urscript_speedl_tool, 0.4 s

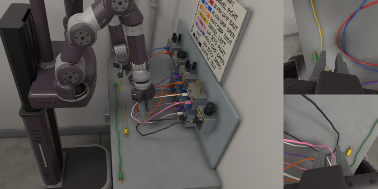R 86 747 754, 19 96 -20, -71 -1 -70, 24. L -21 785 1090, 10 88 46, 97 2 -25, 24. Base. Camera 888, 6 65 76, 100 -9 0

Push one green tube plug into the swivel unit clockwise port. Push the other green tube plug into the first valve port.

speedl(in_tool([0.077, 0.205, 0.086, -0.21, 0.09, 0.61]), a=5) # right
rq_move(189) # right
speedl(in_tool([-0.106, -0.073, 0.028, 0.26, 0.28, -0.49]), a=5) # left
rq_move(191) # left
set_base([0.000, 0.000, 0.000])
